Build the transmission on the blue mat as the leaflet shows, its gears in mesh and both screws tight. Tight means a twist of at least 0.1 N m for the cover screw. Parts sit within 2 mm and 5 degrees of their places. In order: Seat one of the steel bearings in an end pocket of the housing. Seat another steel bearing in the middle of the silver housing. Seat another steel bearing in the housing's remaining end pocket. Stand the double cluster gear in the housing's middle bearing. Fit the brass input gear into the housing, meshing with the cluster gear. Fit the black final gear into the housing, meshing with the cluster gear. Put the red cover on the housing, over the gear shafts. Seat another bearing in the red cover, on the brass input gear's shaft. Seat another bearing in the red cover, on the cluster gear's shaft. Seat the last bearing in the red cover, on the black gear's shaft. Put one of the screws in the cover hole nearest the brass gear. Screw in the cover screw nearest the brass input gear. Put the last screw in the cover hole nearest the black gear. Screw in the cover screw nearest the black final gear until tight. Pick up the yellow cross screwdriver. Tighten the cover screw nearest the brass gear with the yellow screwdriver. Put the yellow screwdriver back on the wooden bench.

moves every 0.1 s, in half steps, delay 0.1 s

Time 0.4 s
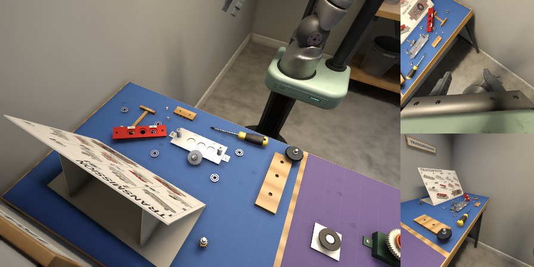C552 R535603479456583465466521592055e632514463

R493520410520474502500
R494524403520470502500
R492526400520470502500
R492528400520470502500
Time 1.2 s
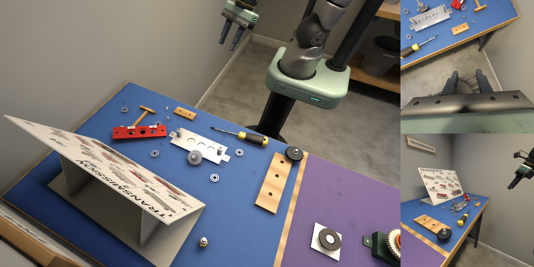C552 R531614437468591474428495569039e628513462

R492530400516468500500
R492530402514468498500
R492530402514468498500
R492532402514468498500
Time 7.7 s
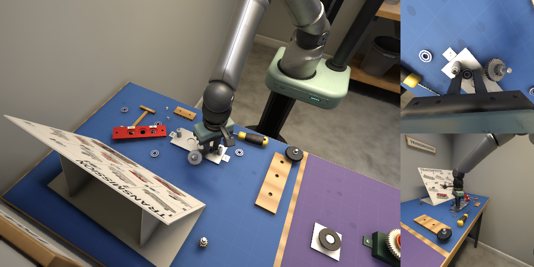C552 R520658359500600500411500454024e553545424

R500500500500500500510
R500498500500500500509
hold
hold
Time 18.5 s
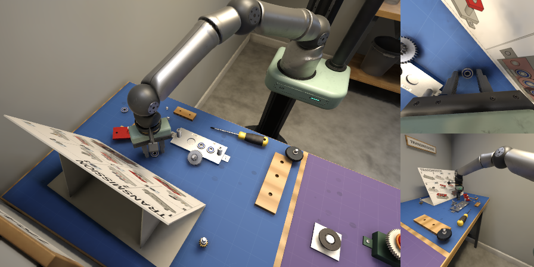C552 R475659355500600500407500463039e536575417

R500502500
R500500500500500500461
hold
hold
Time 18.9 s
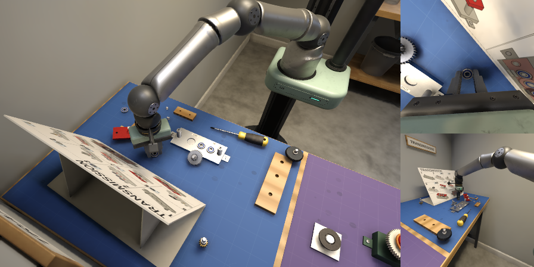C552 R475660355500600500407500463024e536576416

hold
R502498500
R506482503
R513462506e504468517
R538448517
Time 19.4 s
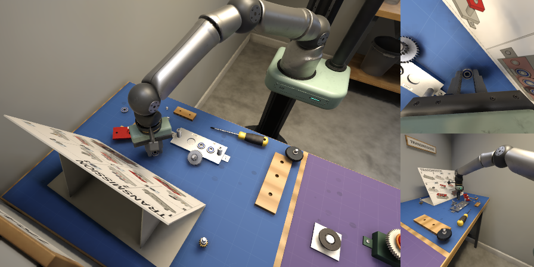C552 R476657355500600500407500463024e537574417

R561446526
R580450534
R588464537
R584488537
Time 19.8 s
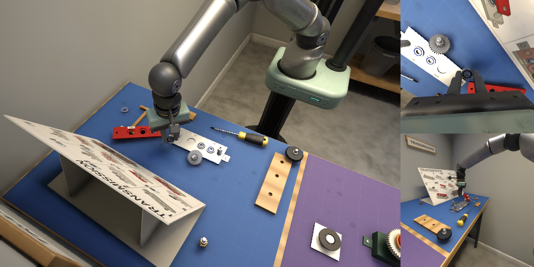C552 R488647360499600500407499463024e543556425

R575514532
R548536520e508484513
R521546511
R506542503
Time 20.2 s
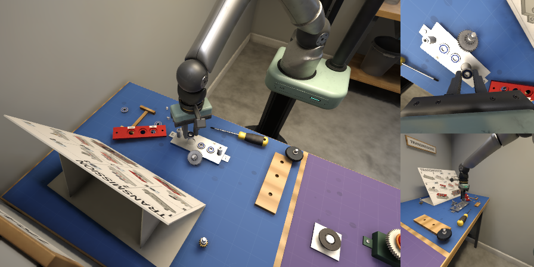C552 R504650367500600500407500463024e549545430

R502526498
R500510500
R498504502
hold
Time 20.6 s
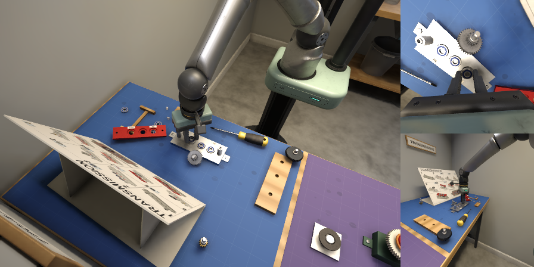C552 R504655367500600500407500463024e548547429

R500500500
hold
R500504500
R498508500
R498508500
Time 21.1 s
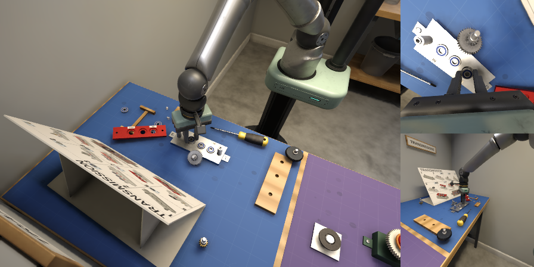C552 R504656367500600500407500463024e547547429

R500508500
R500510500
R500512500
R500516500
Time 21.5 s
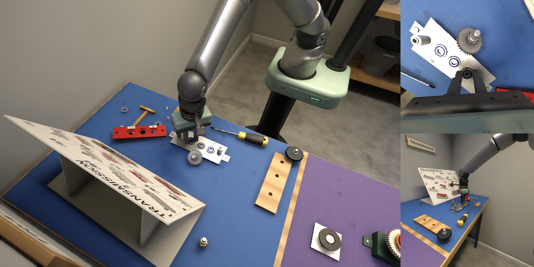C552 R504657367500600500407500463024e547548429

R500520500
hold
R500520500
hold
hold
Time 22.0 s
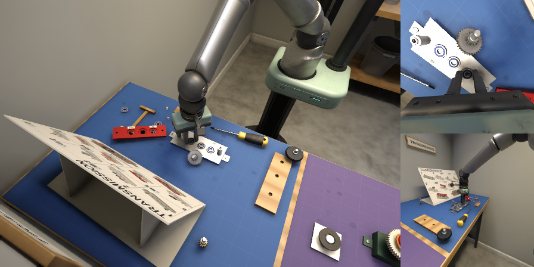C552 R504657367500600500407500463024e547548429

R500508500
R500500500500500500510
R500498500500500500509
hold
hold
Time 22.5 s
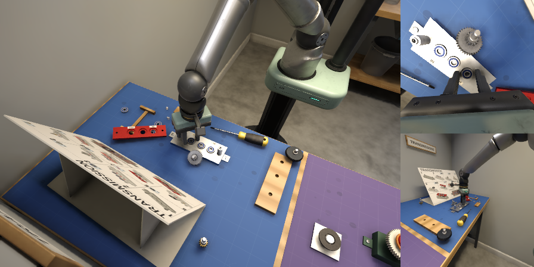C552 R504657367500600500407500463033e547548429

R500496500
R500490500
R500484500
R502488498
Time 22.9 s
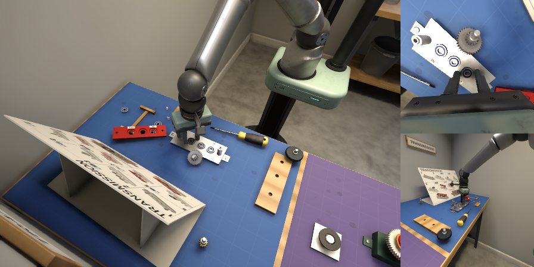C552 R504656367500600500407500463033e548547429

hold
R500500500
R500500502500500500479
hold
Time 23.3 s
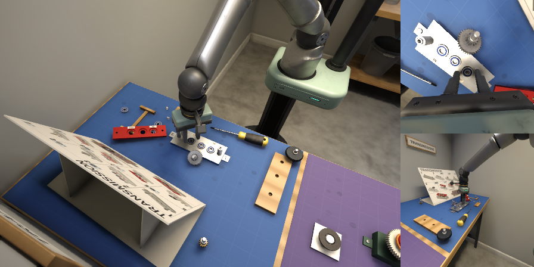C552 R504654367500600500407500463033e548547429

R500500500
hold
hold
R500506500
R500512500
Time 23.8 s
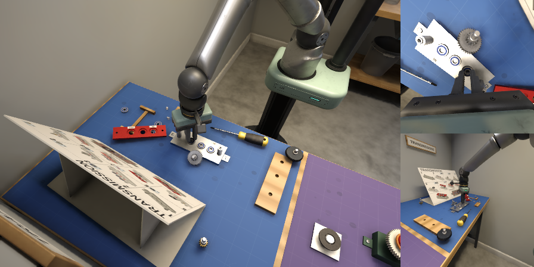C552 R504654367500600500407500463012e548546429

R500514500
R500514498
R500514500
R500520500
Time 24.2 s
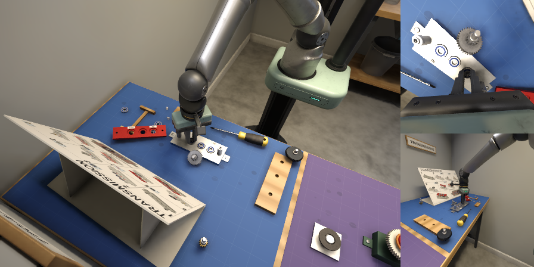C552 R504657367500600500407500463012e548547428

R500524500e488514500
R500528500
hold
R500528500
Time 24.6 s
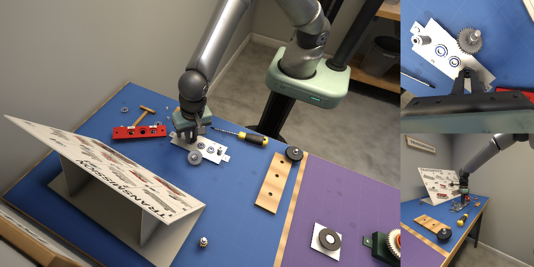C552 R504657367499600500407499463012e547548429

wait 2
R500518500
R500508500
R500500500
R500490498
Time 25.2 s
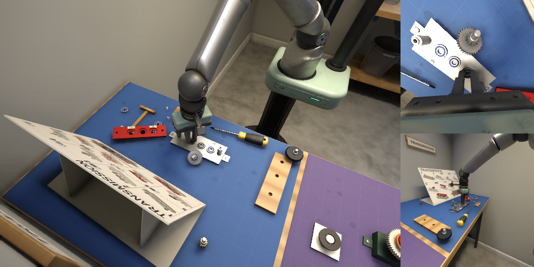C552 R504657367500600500407500463012e547548429

R501474490494504497500
R502462480489512495511
R504458464479524491500
R509458445471534486500
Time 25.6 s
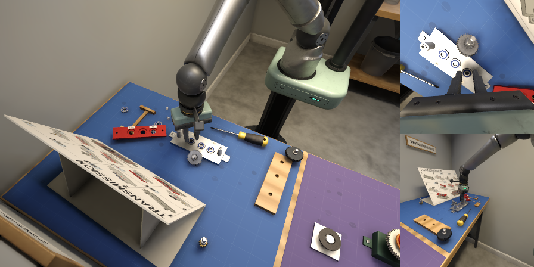C552 R504651364502600494405500470023e548546431

R507464440468538484500
R507472440468536482500
R508482451474530483500e481512520
R505492460480524483500
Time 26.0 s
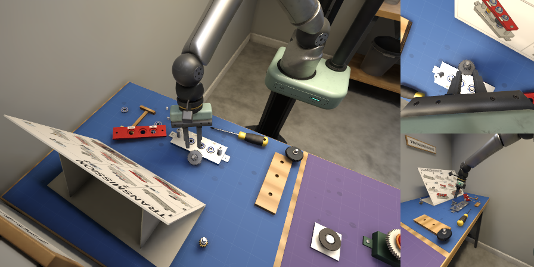C552 R506644352509596472400507493023e547545434

R503500474485516488500
R502506484491508495500
R501506494496504498500
hold
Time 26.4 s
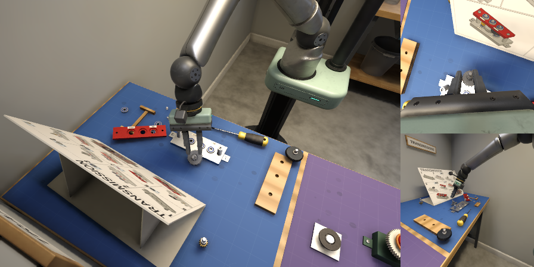C552 R507643346512591460401516505023e544548437

hold
R498512498
R496524498
R496528498
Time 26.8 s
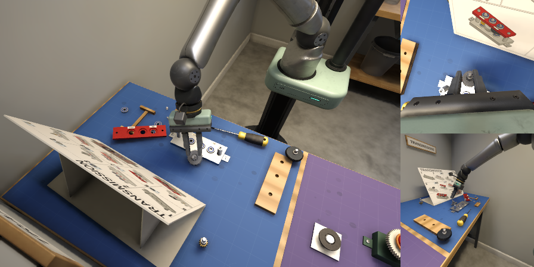C552 R507645346513591459401516506023e543549436

R498524500
R500518500
R500512500500500500477
hold
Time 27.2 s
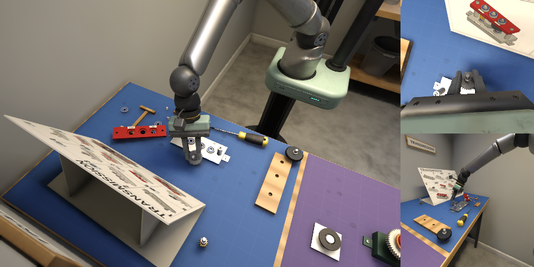C552 R506650346513591459401516506020e542551435

hold
hold
R500498500
R502484502498498502500
R503464506494498501500
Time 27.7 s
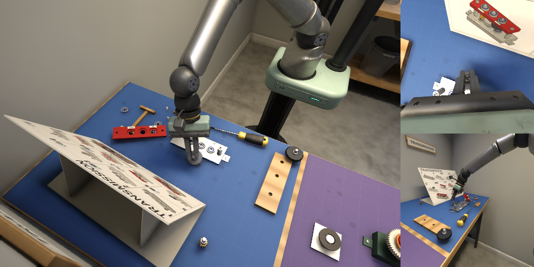C552 R506650346513591459401516506009e541552435

R509458525477494505500
R517464544461488509500
R519474555454486510500e472508646
R520484551456488513500e463538651
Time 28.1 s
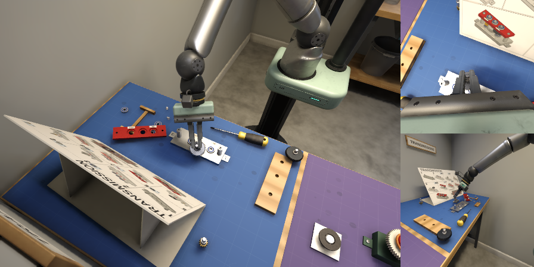C552 R508643351511583446401512498009e541547449

R517494542460490511500e466554631
R514502534469492508500e473560601
R508512519483496506500e480548560
R503516506e487528523
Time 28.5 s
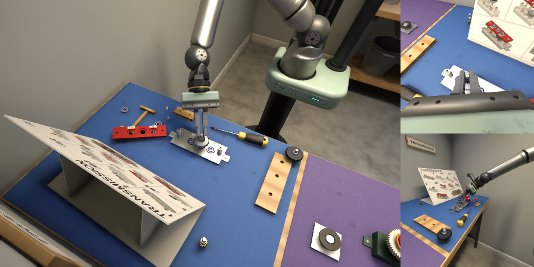C552 R512641360509565425401501489009e535557477

R502510500498500500500e493512505
hold
hold
hold
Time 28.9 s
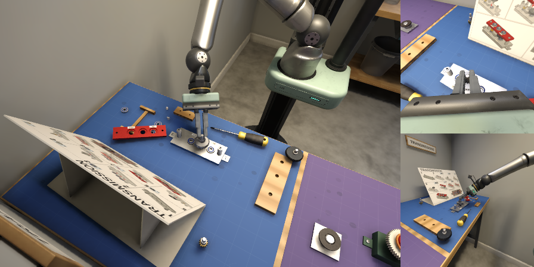C552 R513643361509563423401500488009e533561480

R500504502
R500506502
R500508502
R500508500
R500510500
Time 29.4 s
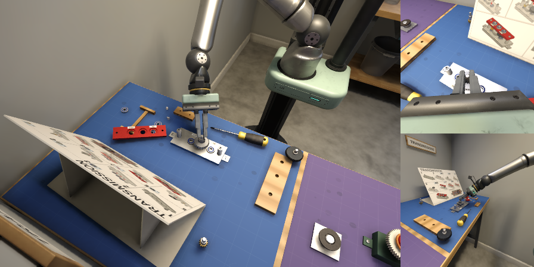C552 R512644361509563423401500488009e533561480

R500510500
R500506500
hold
hold
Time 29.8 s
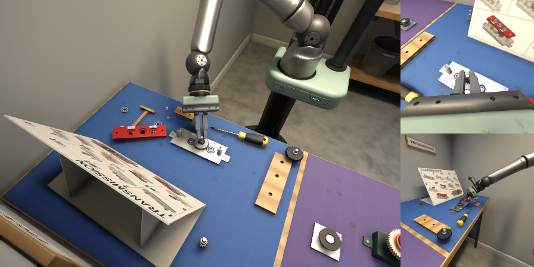C552 R512646361509563423401500488009e532563480

R500500500
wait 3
R500500500500500500510
R500500500500500500509
hold
hold
R500494500
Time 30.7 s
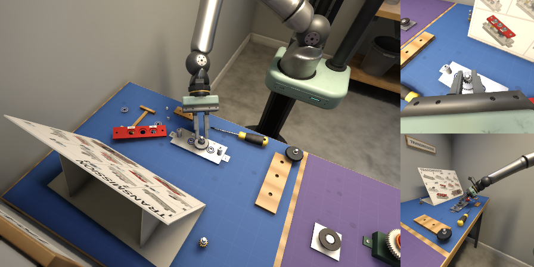C552 R512646361509563423401500488018e532563480

R500476500
R501452494500502500505
R500430480502506500500
R500418464504508500500
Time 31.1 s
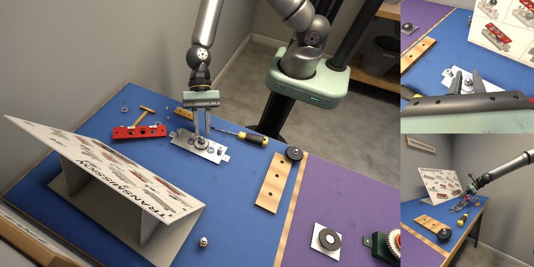C552 R512641361509563423401500489022e534558480

R501420444504514500500
R501428428504520499500
R502438416504522499500
R503448410504524500500
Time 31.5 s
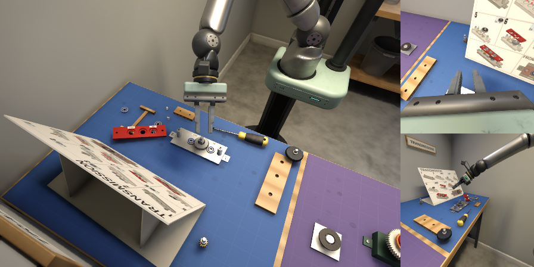C552 R513622347499566425400501502023e544543467

R502458405502526502500
R502464402502526502500
R500474403500526500500e558482392
R502482404500528502500e556494394
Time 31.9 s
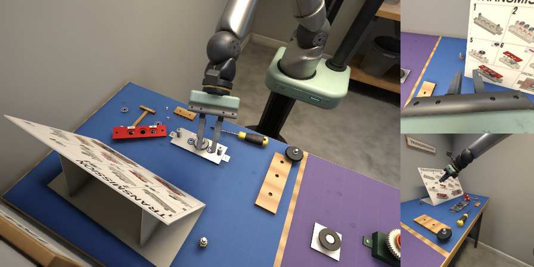C552 R513613326485567427402500521023e557533444

R500494405500528502500e558504392
R502502405498526502500e563516387
R500518405496526503500
R500534405496526503500
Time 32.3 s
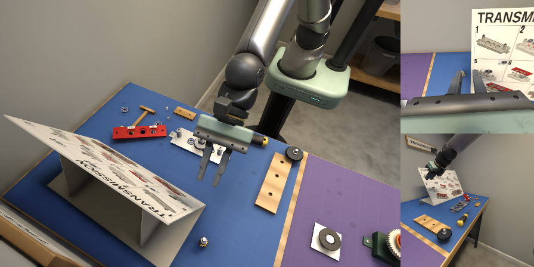C552 R513611304470566431408500540023e569534420

R502558418496522503500
R502578438498516504500e550564404
R498590466498510502500e527558429
R498594488
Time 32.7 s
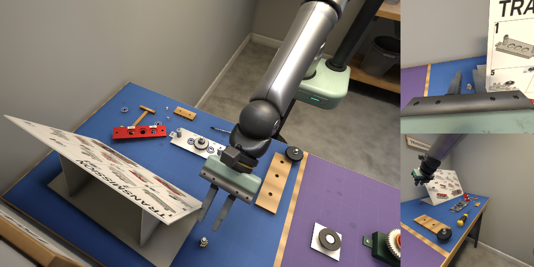C552 R514624288460563434415500552023e581546397

R494584501
R498566502
R502544500
R500528504
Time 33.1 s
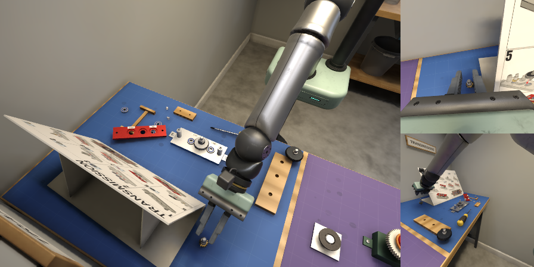C552 R514640287459563434415500553023e578554391

R500514502
hold
hold
R498518498
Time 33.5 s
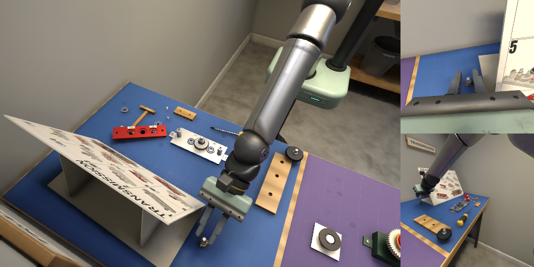C552 R514643287459563434415500553023e577556391

R498532498
R498530498
R498518500500502500500
hold
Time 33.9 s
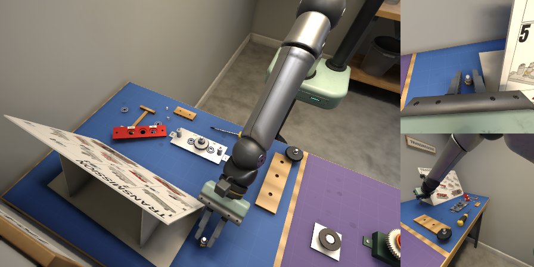C552 R513648287459563434415500553023e575559390

hold
hold
R500500500500500500477
hold
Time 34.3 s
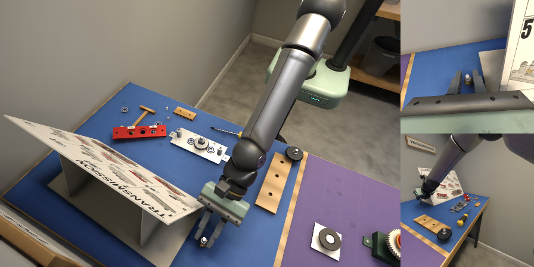C552 R513649287458563434416500554023e575559389

hold
hold
R500488500
R500468500
R502442502
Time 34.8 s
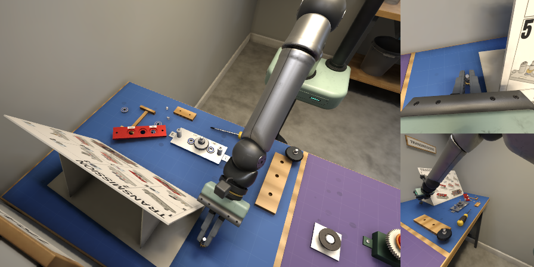C552 R513648287458563434416500554009e575559389

R502418502
R502404514502496500500
R503404537504490500500
R502418563504484499500
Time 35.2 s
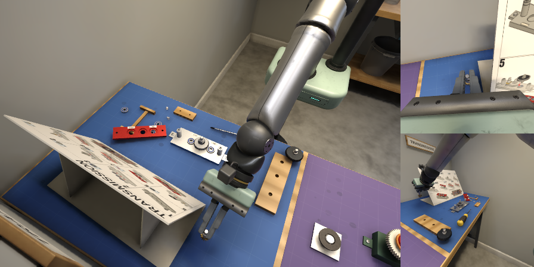C552 R514631288459563434415500553009e581550393

R506438581504480497500
R508456594502474496500e452440613
R511472602502472498500
R511488606502472498500
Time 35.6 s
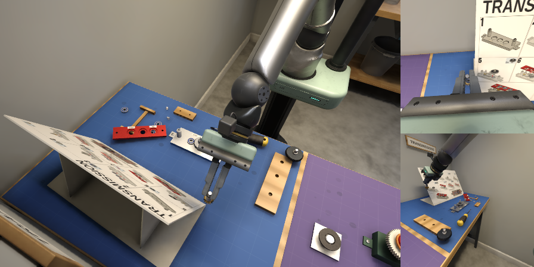C552 R515618302468565432409500542009e574535414

R513502606502470498500e454476611
R511512606500470498500e457488605
R511522606498470498500e453500605
R509536604496472500500e449512600
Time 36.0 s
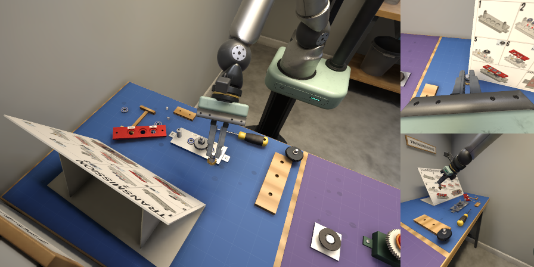C552 R517616329485567427402500519009e564529438

R510550598494474499500e446526594
R510560584496478500500e441538583
R506568567496482500500e439550569
R504570547496486500500
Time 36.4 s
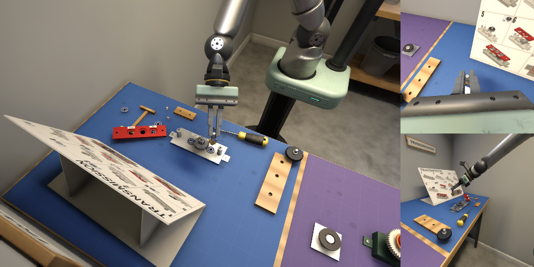C552 R520626350500564423400500500009e553534459

R502564529498492500500
R502550514
R500534504
R500520500
